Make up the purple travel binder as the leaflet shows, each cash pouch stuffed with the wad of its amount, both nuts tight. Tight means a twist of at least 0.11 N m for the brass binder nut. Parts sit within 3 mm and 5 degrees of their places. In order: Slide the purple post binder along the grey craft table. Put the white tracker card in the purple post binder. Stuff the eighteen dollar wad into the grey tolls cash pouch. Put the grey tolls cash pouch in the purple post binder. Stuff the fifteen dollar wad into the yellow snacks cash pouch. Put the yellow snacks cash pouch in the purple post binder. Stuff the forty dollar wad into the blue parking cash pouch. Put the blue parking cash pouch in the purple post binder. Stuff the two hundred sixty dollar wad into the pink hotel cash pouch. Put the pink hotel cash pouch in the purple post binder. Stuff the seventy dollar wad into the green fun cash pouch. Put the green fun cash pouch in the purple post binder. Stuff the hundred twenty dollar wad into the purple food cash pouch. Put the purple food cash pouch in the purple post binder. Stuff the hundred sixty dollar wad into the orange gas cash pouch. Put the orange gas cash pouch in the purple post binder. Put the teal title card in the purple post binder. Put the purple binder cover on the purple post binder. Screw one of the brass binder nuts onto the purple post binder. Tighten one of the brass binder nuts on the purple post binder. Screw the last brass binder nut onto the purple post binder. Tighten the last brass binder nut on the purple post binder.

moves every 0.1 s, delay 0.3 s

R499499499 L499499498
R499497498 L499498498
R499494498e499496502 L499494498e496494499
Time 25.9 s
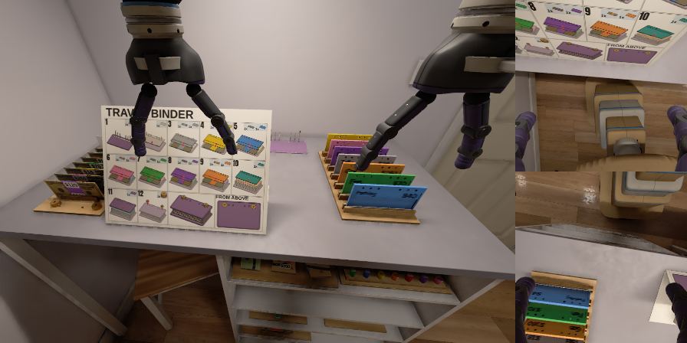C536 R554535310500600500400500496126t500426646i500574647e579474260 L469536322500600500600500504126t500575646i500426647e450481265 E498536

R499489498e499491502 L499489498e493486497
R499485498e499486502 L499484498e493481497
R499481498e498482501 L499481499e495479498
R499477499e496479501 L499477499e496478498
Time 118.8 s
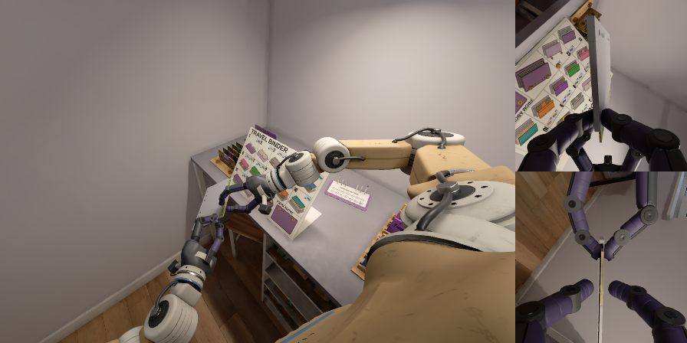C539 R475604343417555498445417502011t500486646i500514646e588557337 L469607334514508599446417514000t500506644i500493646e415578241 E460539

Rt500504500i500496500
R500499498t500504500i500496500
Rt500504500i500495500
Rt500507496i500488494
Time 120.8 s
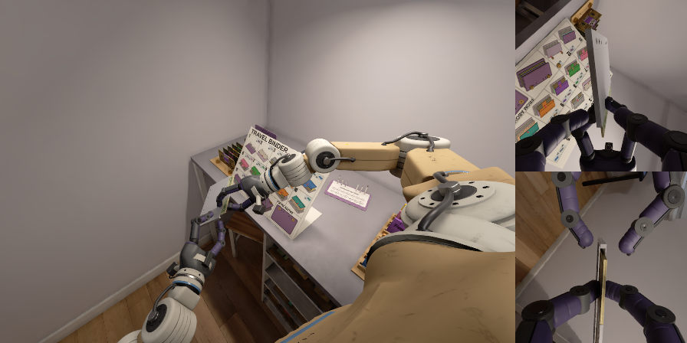C539 R475604347417556500444417499000t500494644i500507645e587557338 L469607331514508599446417514024t500521646i500480647e413579239 E460539

R545458521516502491500 L499498493
R548459523517503490500 L500499497
R551461524517503489500
R553463525517503488500
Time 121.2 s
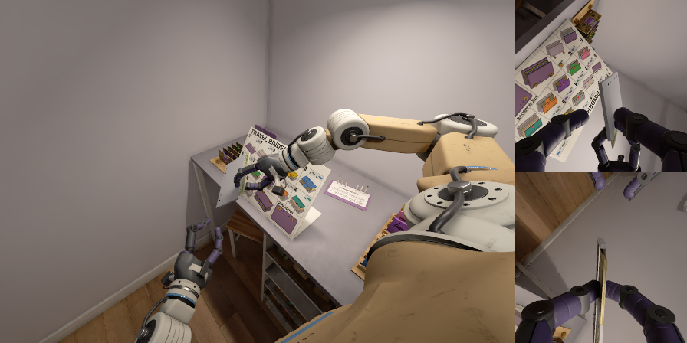C539 R491589356424563514435425485000t500494644i500507645e598543333 L468606327514507599446417514024t500521646i500480647e411582236 E460539

R553468524516504487500
R554473524516504487500 L499499498500500499500
R557478526516504486500 L499499497500500495500
R560483526515505485500e514487475 L499498496499500488500
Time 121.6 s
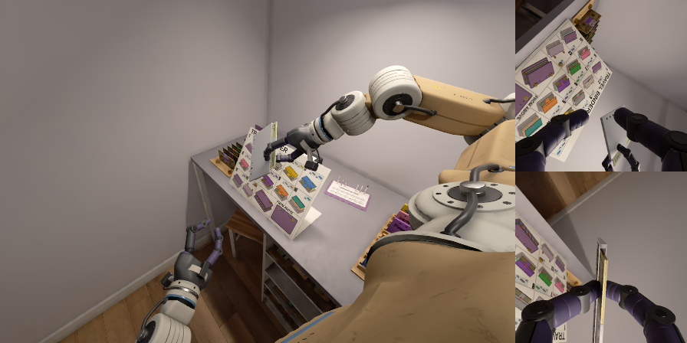C539 R513575367436569534423442472000t500494644i500507645e607533323 L468607327514507599446417514024t500521646i500480647e411582236 E460539

R560490526514506485500e512491477 L498498494498499477500
R560496525514506484500 L496499493497499466500
R559505525513505482500 L495499491496499458500
R558512523511506481500 L494499489496498454500
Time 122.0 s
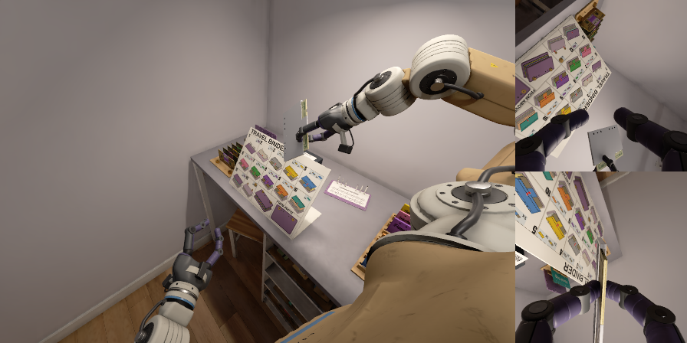C539 R537568379453571553412465468000t500494644i500507645e614527312 L468607326515506599432428515024t500521646i500480647e410584234 E460539

R558521523510506480500 L494499489495498450500e500517481
R555527520510506479500 L495500490496498451500e501515483
R552534518508506478500 L495499490495499451500
R549539517507505476500 L495499490494499451500
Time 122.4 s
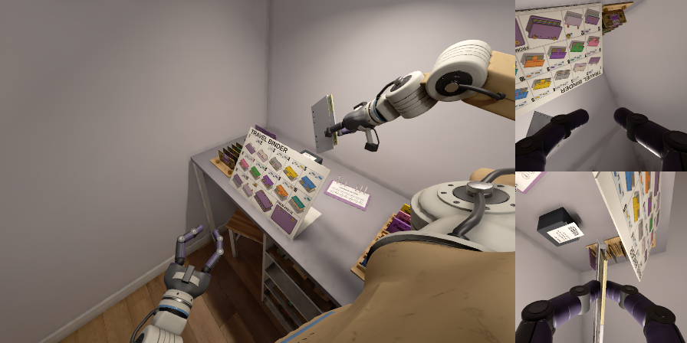C539 R562573391475570567405495471000t500494644i500507645e616524304 L465607323515503599402485515024t500521646i500480647e409591226 E460539

R546546514506505474500 L495499490494499450500
R541550511505505474500 L495500490494500451500e501510483
R536554507504505472500 L495499490493500452500e500507485
R533558505503504469500 L495499491493500452500e500508484
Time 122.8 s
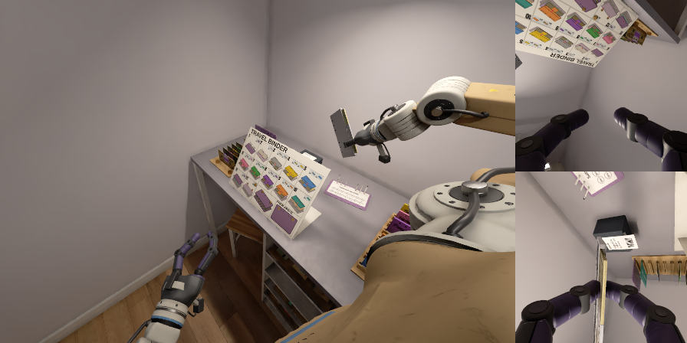C539 R584590399504567575407529478000t500494644i500507645e616525306 L463607319514500599417554512024t500521646i500480647e410596218 E460539

R528561502502504467500 L495499492494500455500e502508485
R524561499501504466500 L496499492495500460500e502506487
R518559494500503464500 L497498493496500470500
R513554491499502464500 L498499495498500482500
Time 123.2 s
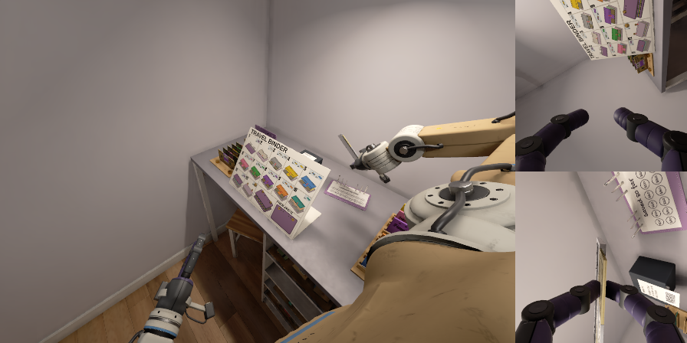C539 R599613403534556576426565485000t500494644i500507645e610534319 L461607316514500599469595504024t500521646i500480647e410600211 E460539

R508548489499501466500 L499499497499500491500
R503540489499501470500
R500527491499501478500 L500498498
R499517492499500486500
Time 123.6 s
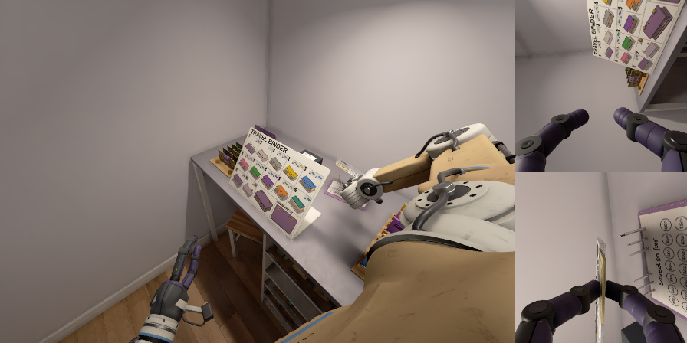C539 R606635401558533574466593485000t500494644i500507645e595557332 L461607314514500599500600500024t500521646i500480647e410601207 E460539

R499506495500500493500
hold
R499499498
hold
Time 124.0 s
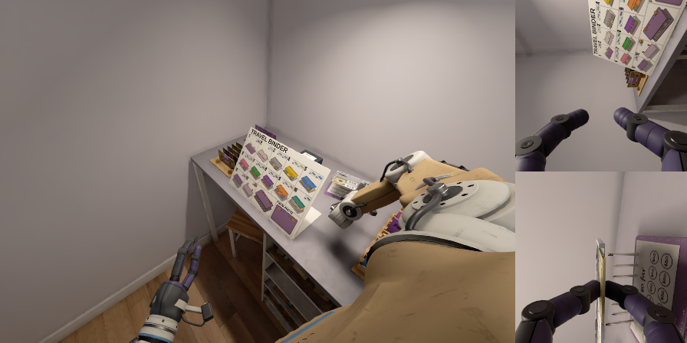C539 R607643398564520574488598484000t500494644i500507645e586569333 L461607314514500599500600500024t500521646i500480647e410601207 E460539

hold
R500499500499500502500
R500500501498500504500
R500500502498500504500
R499501501498500503500
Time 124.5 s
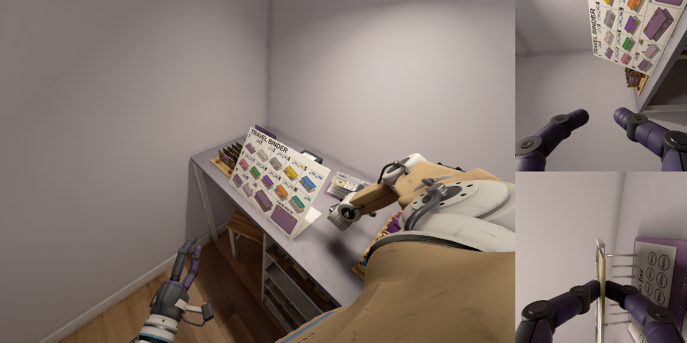C539 R607644398565520574488598484000t500494644i500507645e586570333 L461607314514500599500600500024t500521646i500480647e410601207 E460539

R500502500
R500503499499500501500
R500504499
R500506499499500501500
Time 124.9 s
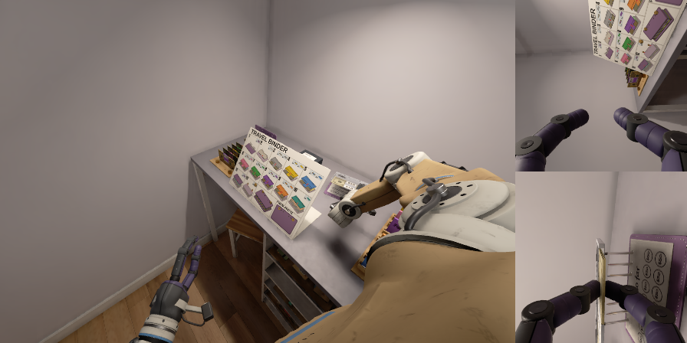C539 R607645400564525573483597481000t500494644i500507645e587569333 L461607314514500599500600500024t500521646i500480647e410601207 E460539

R500509498498500502500t500527482i500458467
R500511498496500503500
R500511499492500506500
R500509499489500508500
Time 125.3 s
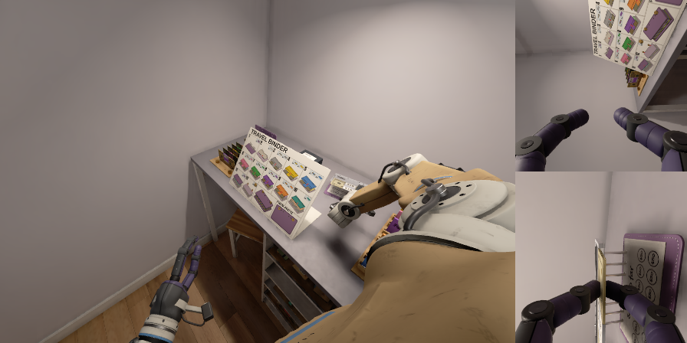C539 R607648400563527573482596480000t500494644i500507645e586571333 L461607314514500599500600500024t500521646i500480647e410601207 E460539

R500507499487500510500
R500507499486499511500
R501507500486500510500
R501507500487500509500
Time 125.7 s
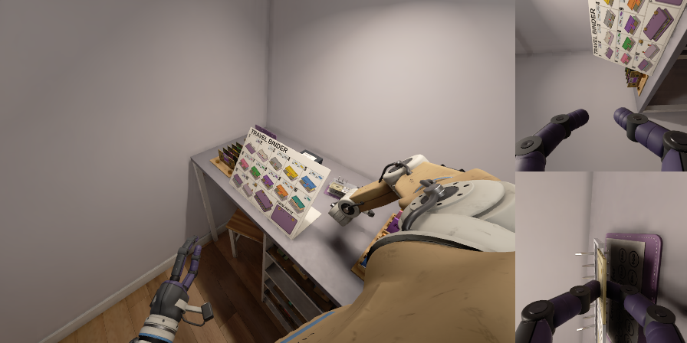C539 R607653400560541568474591468000t500494644i500507645e588568333 L461607314514500599500600500024t500521646i500480647e410601207 E460539

R500504499491500507500
R500502499494500505500t500525484i500457464
hold
hold
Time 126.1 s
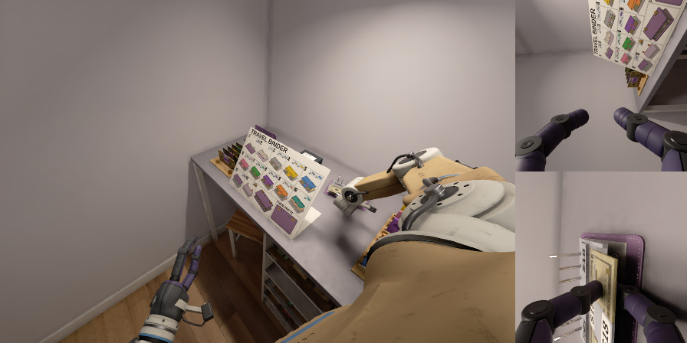C539 R607658400553561559462580452000t500495643i500508646e590565333 L461607314514500599500600500024t500521646i500480647e410601208 E460539

hold
R500499500t500513493i500475485
R501498500t500499500i500499500
R502497501t500498500i500502500
R502496501t500496500i500503499
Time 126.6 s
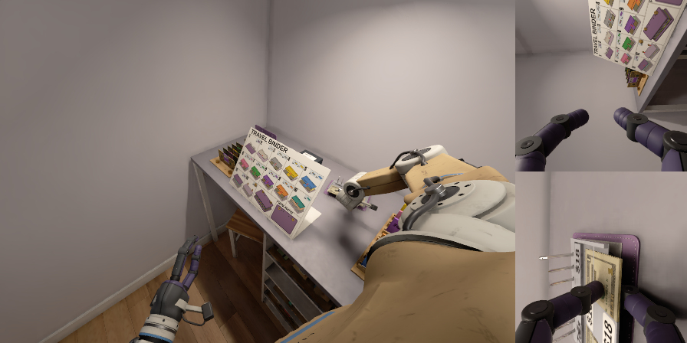C539 R607658400552564557460577450000t500495643i500508647e590564334 L461607315514500599500600500024t500521646i500480647e410601208 E460539

R502495501t500490501i500509499
R501495500t500487502i500509499
R497496495t500492502i500509500
R493497489i500507500
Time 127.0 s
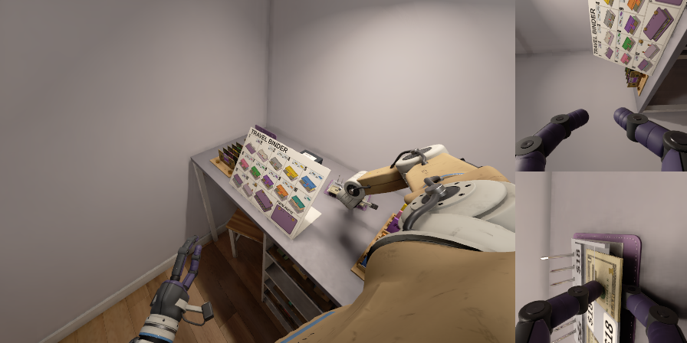C539 R608657401551564557460576449003t500492643i500512647e591563333 L461607315514500599500600500024t500521646i500480647e410601208 E460539

R489497486500500501500t500500501
R487496486498499502500
R485496493495498505500i500499500
R484496502492497508500i500497500
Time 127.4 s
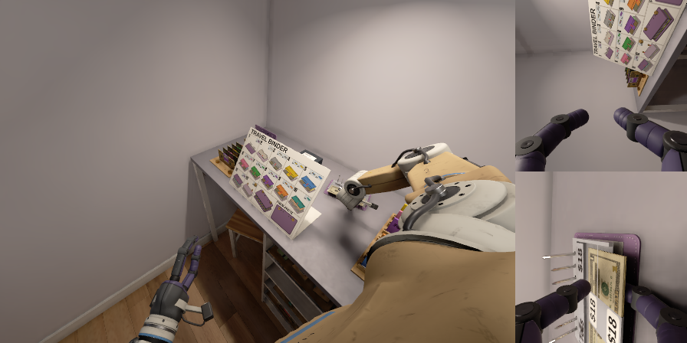C539 R606657399551564557460576449022t500482645i500521646e592562333 L461607314514500599500600500024t500521646i500480647e410601207 E460539

R483497508490496510500i500496500
R484497509490496510500
R488497506493497508500
R492497503496498505500
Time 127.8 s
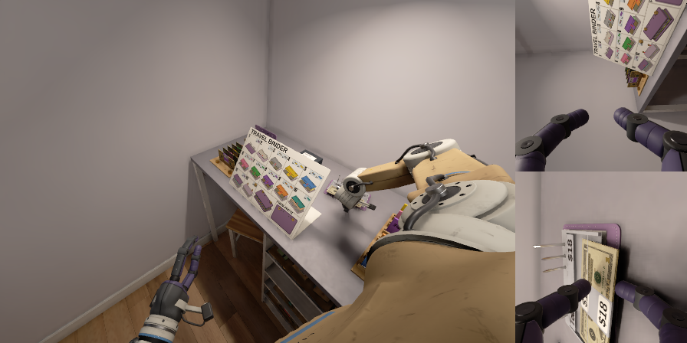C539 R599656397544573553456568442022t500482646i500520646e593559333 L461607314514500599500600500024t500521646i500480647e410601207 E460539

R496497500498499502500
R499497499499499501500
hold
hold
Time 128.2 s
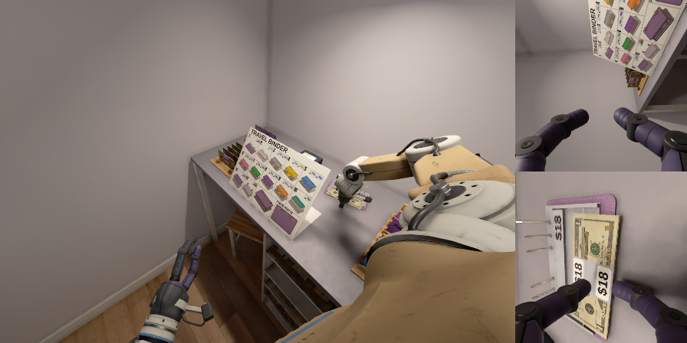C539 R595656400534581547452558434019t500482646i500518646e592558334 L461607314514500599500600500024t500521646i500480647e410601207 E460539

R495499501t500505500i500496500
R489500505
R480502510499500501500t500505500
R474503513498501501500t500505500i500496500
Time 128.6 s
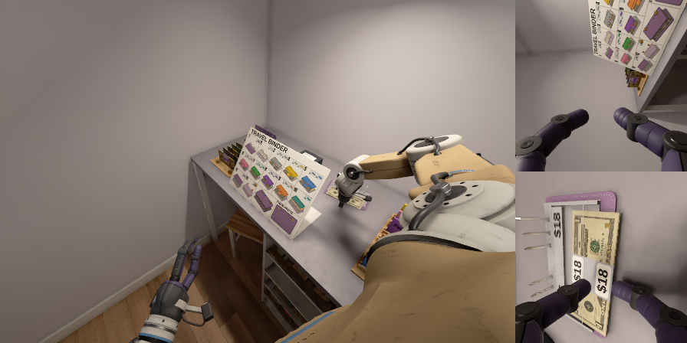C539 R595656400534582547452558434019t500482646i500518646e592558334 L461607314514500599500600500024t500521646i500480647e410601207 E460539

R472503514t500505500i500496500
R472502515499500500500t500505500
R473502515499500501500t500505500i500496500
R476502514t500504500i500496500
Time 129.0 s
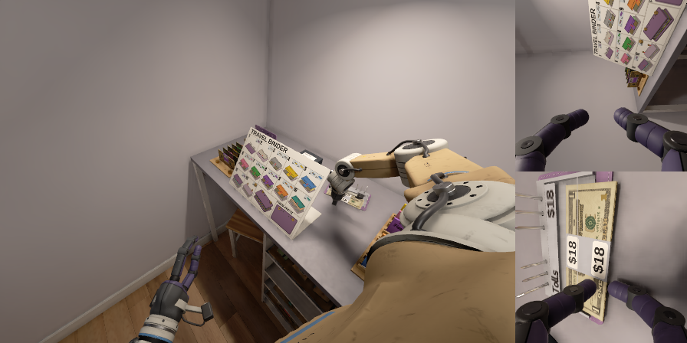C539 R586658405533583545451556433008t500489646i500513646e584563338 L461607314514500599500600500024t500521646i500480647e410601207 E460539

R488501514i500496500
R501500513500500500500i500496500
R507500512i500495500
R508500509t500505498i500494497
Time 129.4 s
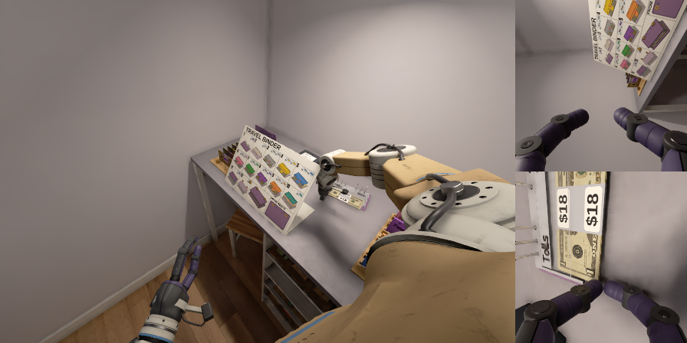C539 R576659412532584544450554432000t500494646i500509646e573567341 L461607315514500599500600500024t500521646i500480647e410601208 E460539

R505501505t500515492i500479489
Rt500526484i500465476
Rt500531478i500457466
R501501499
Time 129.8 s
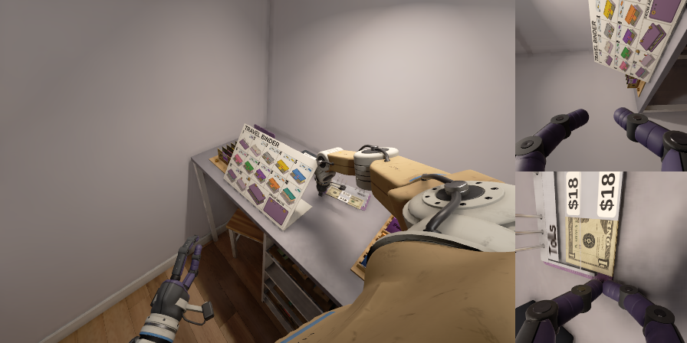C539 R578659418532584544450554432000t500495646i500507647e568569343 L461607315514500599500600500024t500521646i500480647e411601209 E460539

hold
R502501498
R503502497
R504502497
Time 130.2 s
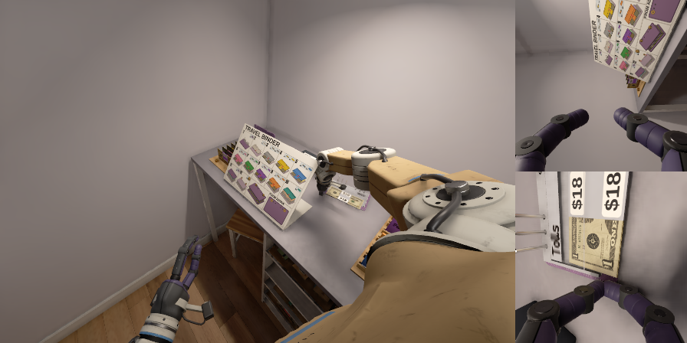C539 R578659418532584544450554433000t500497645i500507646e568569343 L461607315514500599500600500024t500521646i500480647e411601209 E460539

R505501496
R504500496
R503500497
R502499497
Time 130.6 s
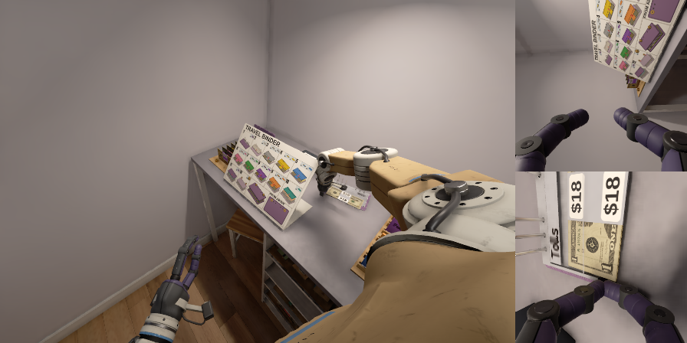C539 R579659417532584544450554432000t500497645i500507646e569569342 L461607315514500599500600500024t500521646i500480647e411601209 E460539

Ri500458466
hold
hold
R496498496
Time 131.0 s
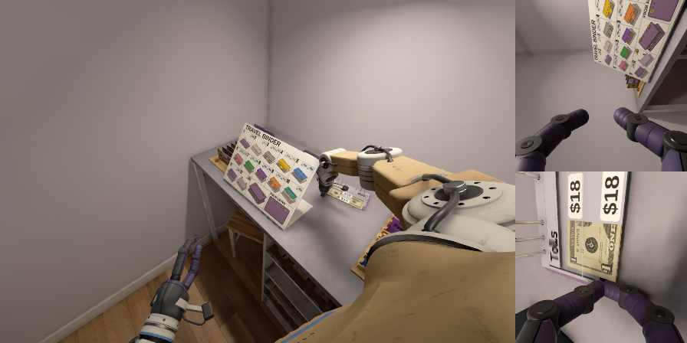C539 R580660416532584544450554432000t500497645i500507646e571568341 L461607315514500599500600500024t500521646i500480647e411601208 E460539

R491497492
R493497484e509494501
R501497477e518491498
R513497475e523492495
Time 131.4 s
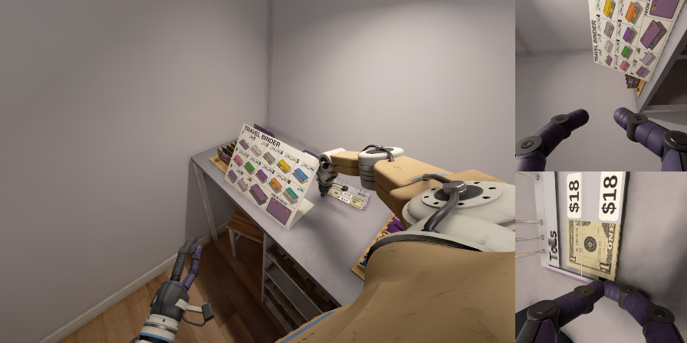C539 R578659415532584544450554432000t500497645i500507646e572568341 L461607314514500599500600500024t500521646i500480647e410601207 E460539

R521497477e525491492
R523498481499500500500e521493492
R521498484
R519498485
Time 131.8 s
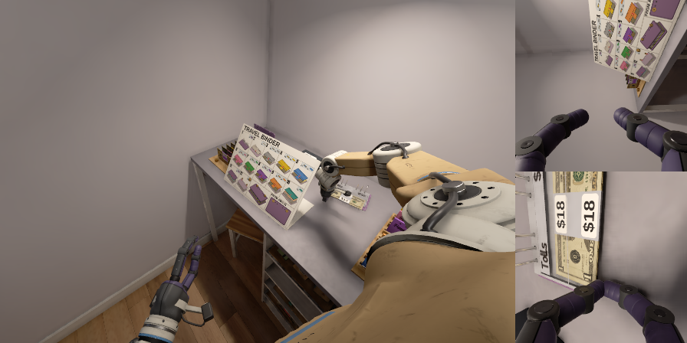C539 R582659406532584544450555432000t500497645i500507646e582563339 L461607314514500599500600500024t500521646i500480647e410601207 E460539

R518498486
R516498487
R514498489
R510498496
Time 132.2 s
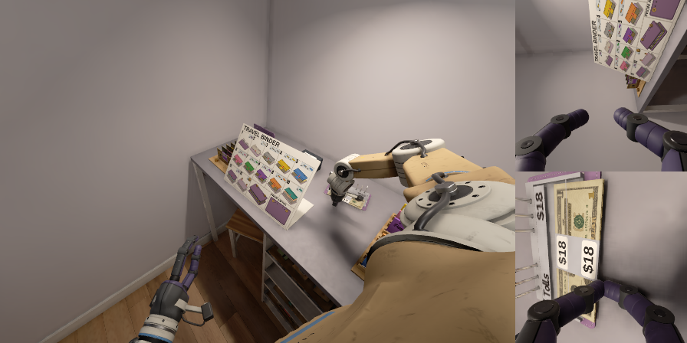C539 R590659400532584543450554432000t500497645i500507646e589560336 L461607314514500599500600500024t500521646i500480647e410601207 E460539

R507498503
R505498507
R506498508
R506498507
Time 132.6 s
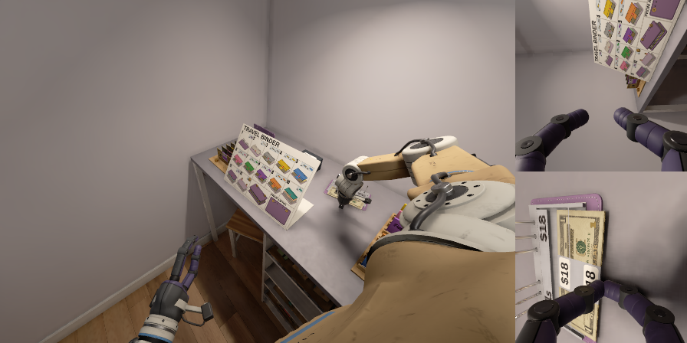C539 R595659399532584543450554432000t500497645i500507646e591559335 L461607314514500599500600500024t500521646i500480647e410601208 E460539

R505498506
R503498503
hold
hold
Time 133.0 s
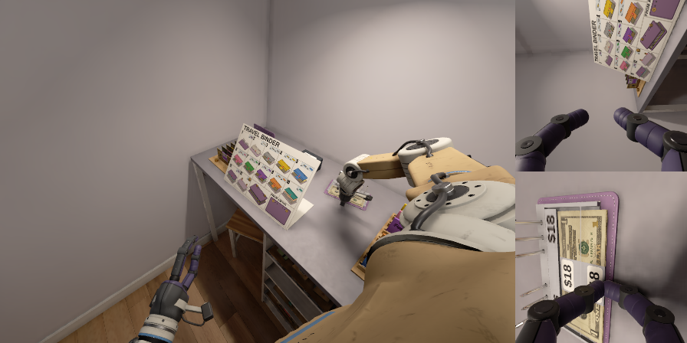C539 R597659403532584543450554432000t500497645i500507646e590560335 L461607314514500599500600500024t500521646i500480647e410601207 E460539

hold
R498497499
R497496500
R498497502
R500497503
R502498503
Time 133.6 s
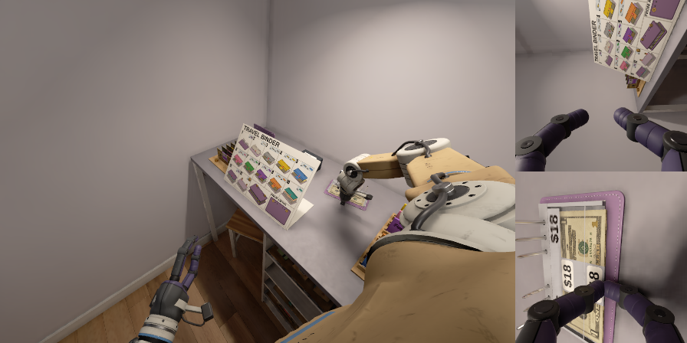C539 R597659403532584543450554432000t500497645i500507646e589560335 L461607314514500599500600500024t500521646i500480647e410601207 E460539

R503498502
R503498502
R503498502
hold
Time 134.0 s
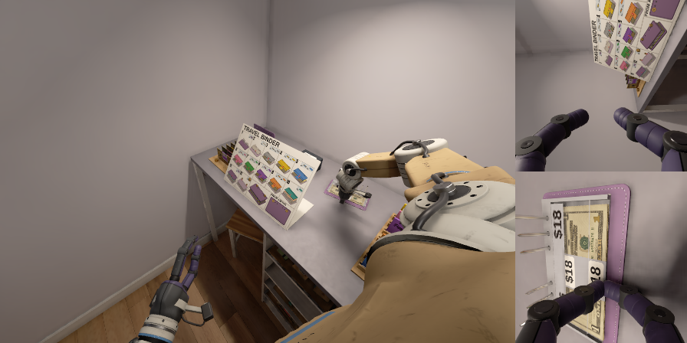C539 R598659405532584543450554432000t500497645i500507646e588561336 L461607314514500599500600500024t500521646i500480647e410601207 E460539

hold
R500497499
hold
hold
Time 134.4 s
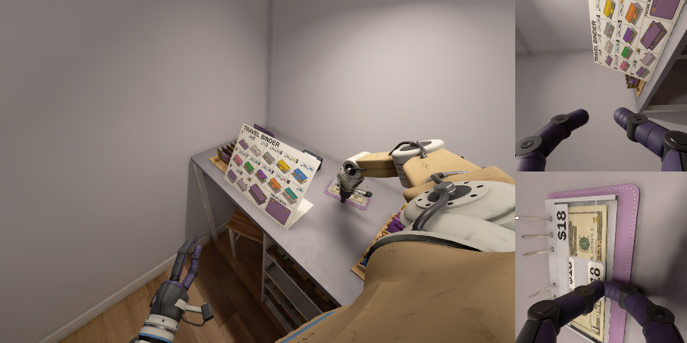C539 R598659406532584543450554432000t500497645i500507646e588561336 L461607314514500599500600500024t500521646i500480647e410601207 E460539

R498494495i500458467
R495488493500500501500t500519487i500468478
R489483490498501506500t500499497i500492494
R483478488496502513500t500484501i500511500
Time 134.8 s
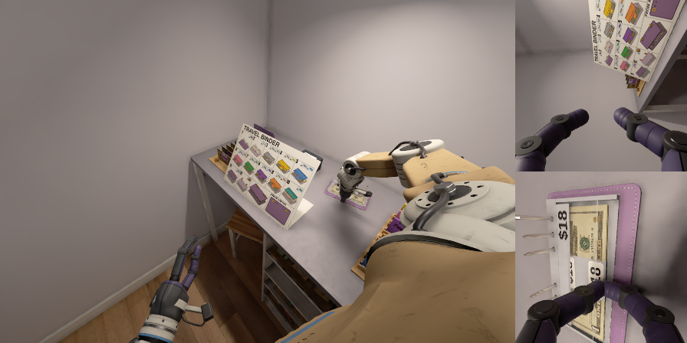C539 R598658406532584543450554432000t500497645i500507646e588561336 L461607314514500599500600500024t500521646i500480647e410601207 E460539

R476472483493502521500t500484501i500514501
R469466478492503527500
R465462474492504530500t500495501
R463459471493505532500
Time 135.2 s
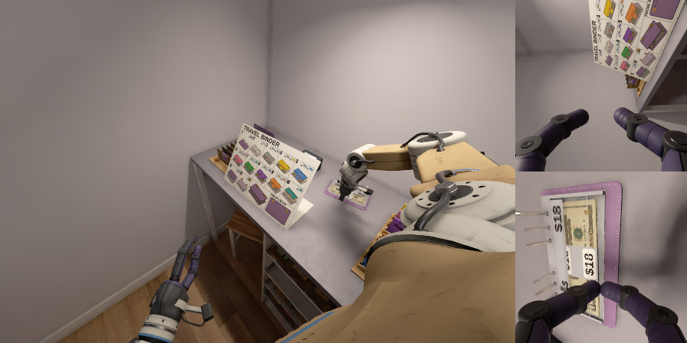C539 R591650401518591538441541430011t500485645i500513645e595552333 L461607314514500599500600500024t500521646i500480647e410601207 E460539

R463459470493506533500
R462460471494505532500
R461460474494504533500
R461461478493502533500e513489482
